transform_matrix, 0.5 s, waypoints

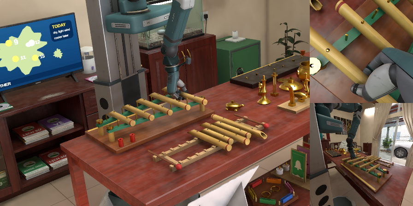R 307 -6 853, 23 57 -79, -16 -78 -61, 0, tips 17 36 123, 18 48 121, 7 45 62. Base. Camera 1426 -1499 1551, -61 70 -36, 77 63 -10
matrix: 0.961 -0.156 0.227 0.307 -0.261 -0.779 0.570 -0.006 0.088 -0.607 -0.790 0.853; gripper: 0.000; thumb: 0.017 0.036 0.123; index: 0.018 0.048 0.121; middle: 0.007 0.045 0.062
base: 0.000 0.000 0.000

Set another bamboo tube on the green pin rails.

matrix: 0.963 -0.160 0.218 0.308 -0.259 -0.781 0.568 -0.006 0.080 -0.603 -0.794 0.848; thumb: 0.018 0.041 0.122; index: 0.018 0.046 0.120; middle: 0.007 0.045 0.063
